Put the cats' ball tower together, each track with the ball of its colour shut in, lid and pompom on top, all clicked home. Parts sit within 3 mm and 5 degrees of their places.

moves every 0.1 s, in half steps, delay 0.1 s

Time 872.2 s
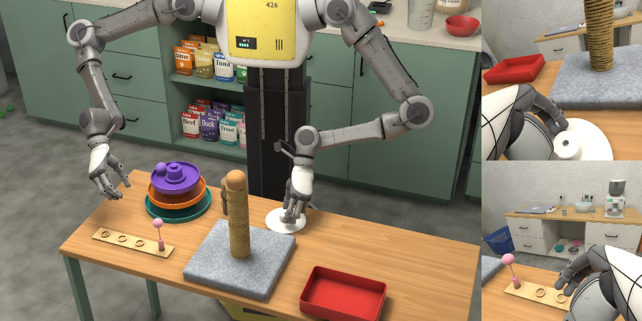C534 R396785634556580478464500407044t514520634i526581635m506581635r489544571e360711748 L520808629466594496489500599048t513481634i525418635m507417636r489457571e621746667

hold
hold
hold
hold
hold
hold
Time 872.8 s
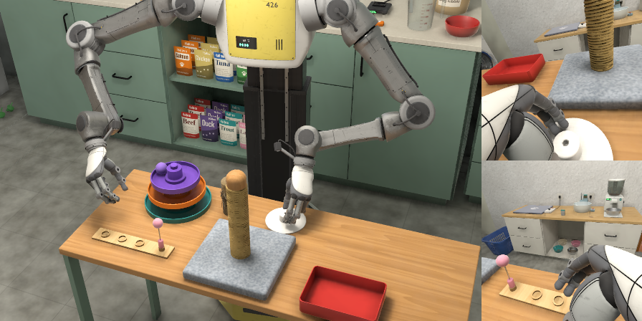C534 R394786632556580478463500407044t514520634i526581635m506581635r489544571e361711747 L520808629466594496489500599048t513481634i525418636m507417636r489457571e621746667

hold
L502500502t501496501i500504500m500504500
L502502500t501495501i500505500m500506500
L500504500t501495500i500505500m500506500
Lt501495500i500505500m500506500
L502500502t501495500i500505500m500506500
L502500502t500501500i500505500m500501500
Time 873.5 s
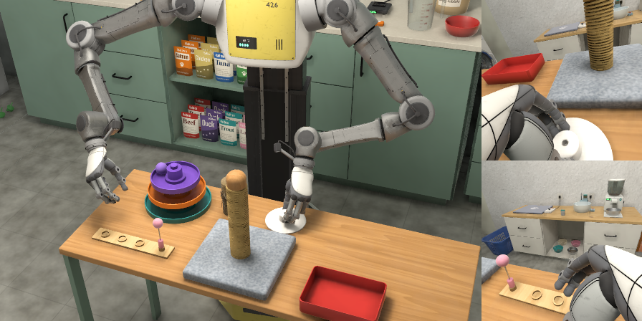C534 R394786632556580478463500407044t514520634i526581635m506581635r489544571e361711747 L520809629466594496489500599034t514475634i525425636m507425636r489457571e620746667

Lt500496499i500502500m500503499
Lt501486497i499505498m500507497r500500498
Lt502477494i499508497m500510496r500500497
L502496500t502475493i499510497m499511496r500500497
L502478500t502476493m499511496r500500497
L500454500500504500500t502477494i499511498r500500497
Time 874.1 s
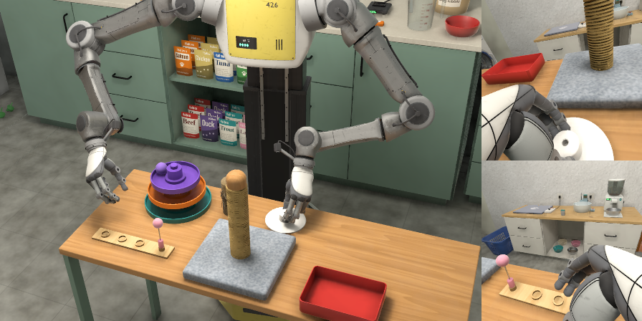C534 R394786632556580478463500407044t514520634i526581635m506581635r489544571e361711747 L520809629466594496489500599031t515473634i526427635m506426635r489457568e620746667

L489428493500508500500t502477494r500500497e505474465
L477410486500512500500t502477494i498511497r500499497e496466448
R502498500 L460408477500516500500t502477494r500499497e481466437
L443416471500518500500t502478494r500499497e464472431
L429426470500520500500t502477493r500499497e447476426
